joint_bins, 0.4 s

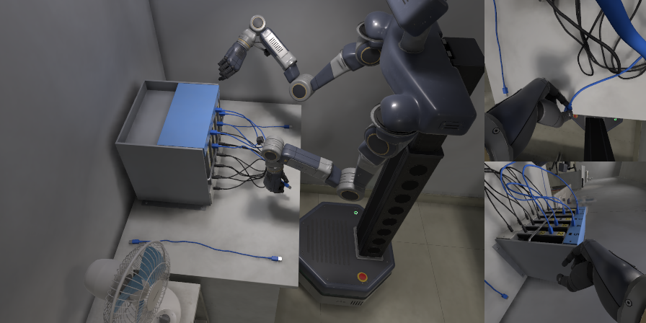R joints 9 49 22 78 41 -103 -117, 622 -251 315, 71 7 -70, -5 100 5, 9, tips 16 30 124, 16 64 125, 6 43 75, -10 41 66, -21 39 60. L joints -41 14 30 95 -6 -115 44, 344 91 83, -61 -33 -73, -58 -45 68, 1, tips 15 -36 124, 16 -58 126, 7 -45 65, -10 -42 57, -21 -41 52. Torso joints 630. Base. Camera 391 948 1234, 8 -63 -77, -99 -11 -2

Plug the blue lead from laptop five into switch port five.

128 128 128 128 128 128 128 23 128 128 128 128 128 128 128 128 128 128 128 128 128 128 128 93 160 201 92 81 127 106 0 128 126 127 129 130 127 128 128 127 128 128 128 128 128 128 128 128 128 128
